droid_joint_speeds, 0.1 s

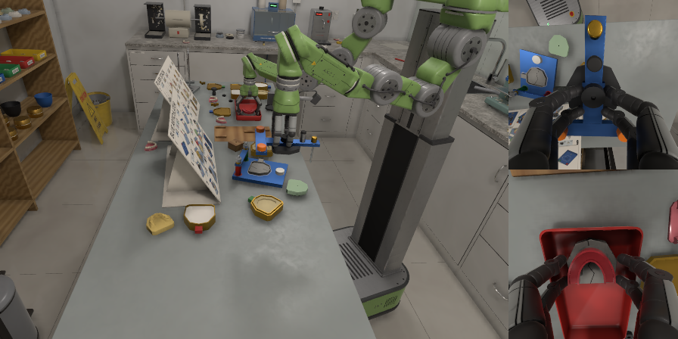R joints 50 26 12 62 137 123 104, 412 -592 27, 0 0 -100, 96 -28 0, 74, tips 19 -47 147, 18 44 147, -18 43 147, -18 -45 147. L joints -2 26 68 24 106 163 -2, 609 183 282, 0 0 -100, 35 94 0, 25, tips 18 20 145, 18 -21 145, -18 -21 145, -18 20 145. Torso joints 789. Base. Camera 1002 921 710, -33 -77 -54, -93 36 5

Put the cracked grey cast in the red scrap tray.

[0.00, 0.00, 0.00, 0.00, 0.00, 0.00, 0.00, 0.34, 0.000, 0.000, 0.000, 0.000, 0.016, 0.000, 0.000, 0.020, 0.000, 0.000, -0.011, 0.000, 0.00, 0.00, 0.00, 0.00, 0.00, 0.00, 0.00, 0.91, 0.000, 0.000, 0.000, 0.000, 0.000, 0.000, 0.000, 0.000, 0.000, 0.000, 0.000, 0.000, 0.000, 0.000, 0.000, 0.00]
